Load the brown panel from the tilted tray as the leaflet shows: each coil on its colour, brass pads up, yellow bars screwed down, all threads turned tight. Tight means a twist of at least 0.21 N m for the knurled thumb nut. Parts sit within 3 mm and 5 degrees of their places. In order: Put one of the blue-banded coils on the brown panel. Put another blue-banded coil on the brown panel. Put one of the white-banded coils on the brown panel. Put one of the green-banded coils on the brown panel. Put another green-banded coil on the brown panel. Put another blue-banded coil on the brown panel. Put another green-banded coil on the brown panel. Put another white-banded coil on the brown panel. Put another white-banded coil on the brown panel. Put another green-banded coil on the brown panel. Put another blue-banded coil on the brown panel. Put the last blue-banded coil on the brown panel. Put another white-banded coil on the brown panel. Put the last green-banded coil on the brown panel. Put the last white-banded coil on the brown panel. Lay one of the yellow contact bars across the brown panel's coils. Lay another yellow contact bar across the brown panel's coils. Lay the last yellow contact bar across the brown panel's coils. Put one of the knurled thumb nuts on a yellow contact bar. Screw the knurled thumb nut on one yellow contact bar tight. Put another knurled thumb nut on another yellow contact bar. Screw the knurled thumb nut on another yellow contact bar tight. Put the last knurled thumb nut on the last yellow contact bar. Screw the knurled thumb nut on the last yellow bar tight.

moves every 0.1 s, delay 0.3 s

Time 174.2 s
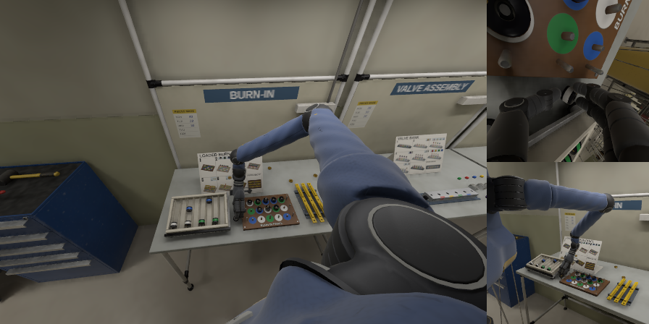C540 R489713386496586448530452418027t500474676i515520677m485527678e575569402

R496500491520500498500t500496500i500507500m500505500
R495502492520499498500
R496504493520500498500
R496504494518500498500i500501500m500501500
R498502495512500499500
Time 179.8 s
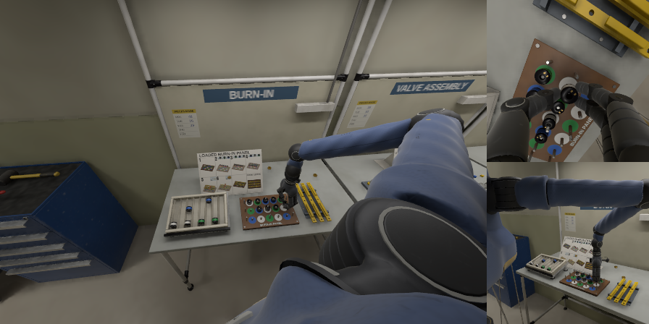C540 R560704401500600500551500414024t500477676i515522678m485523678e644559364

R499509499
R500506498
R500503498
hold
R500501499t500508498i500495498m500494498
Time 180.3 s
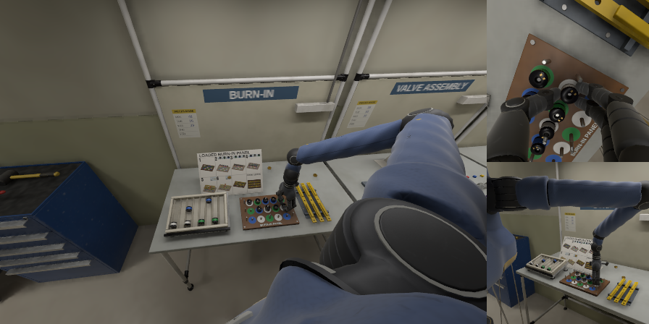C540 R560711401501600500551499414024t500477676i515523678m485523678e641560366

Ri500494498m500493498
Rt500509497i500493498m500492498
Rt500507498i500495499m500494499
Rt500502500i500498500m500498500
Rt500499500i500501500m500501500
Rt500498500i500502500m500502500
Rt500496500i500503500m500503500
Ri500503500m500503500
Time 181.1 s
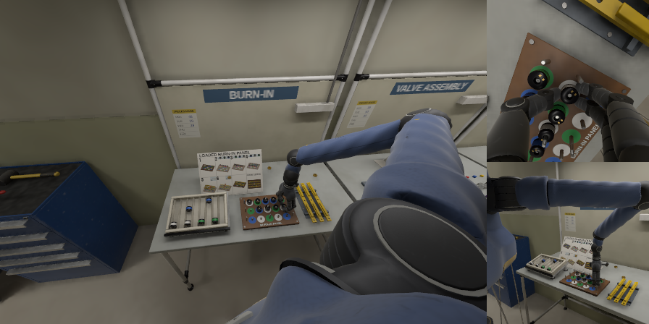C540 R560711401500600500551500414024t500477676i515523678m485523678e641560367

R500499498
Rt500497501i500501500
R500497498t500497501m500502500
R499489498
R497480498t500498500m500501500
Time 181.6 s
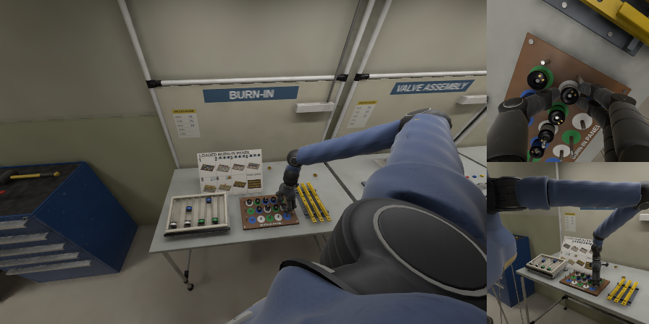C540 R560711401500600500551500414030t500474676i515526678m485527678e641560367

R487475495501500499500m500499500
R474475492502500499500t500502500i500498500m500496500
R461482489502501498500t500504499m500498499
R452490487502501497500t500503500m500498500
R449494486503501497500t500503499i500498499m500497499e459501535
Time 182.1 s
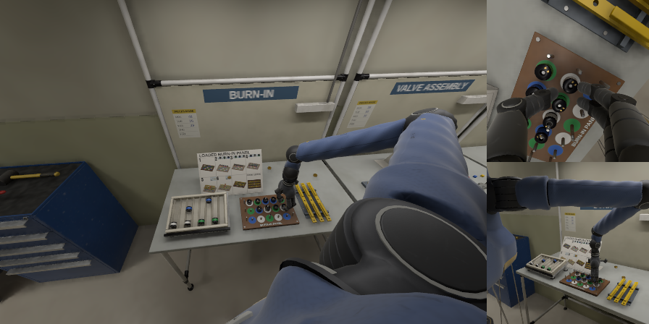C540 R554702400501600502551501414033t500471677i515526678m485527678e641559366

R449494485503501498500t500500501i500500501m500499500e455499534
R450493484503501498500t500499500
R450493484503501498500i500500501
R449493484503501498500
R449493486503501498500e442502529
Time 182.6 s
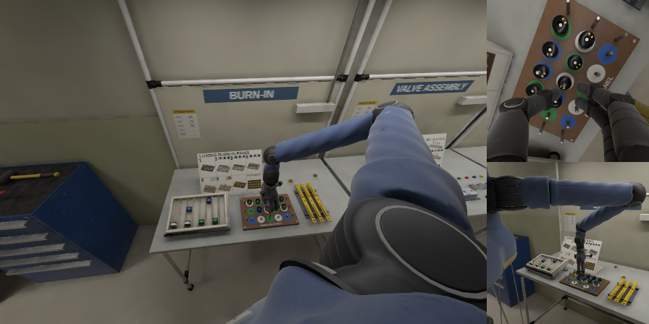C540 R529699392505600507549504413028t500474677i515525678m485524677e619560384

R449493485502501498500e439499527
R449493485503501498500e438500524
R450493485503501497500e436502521
R450493485503501497500e435501518
R449493485503501498500e434502513
